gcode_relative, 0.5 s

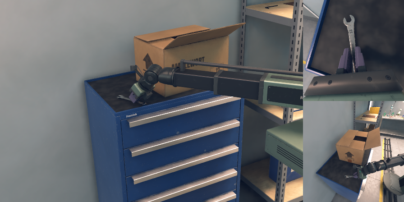R 717 480 26, 60 27 -75, 40 -91 0, 12. Camera -801 1096 730, 83 -38 -40, -44 -90 -5

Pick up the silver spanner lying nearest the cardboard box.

G91 G1 X-0.8 Y-0.7 Z48.8 A0.0 B0.0 C0.0 S0.8
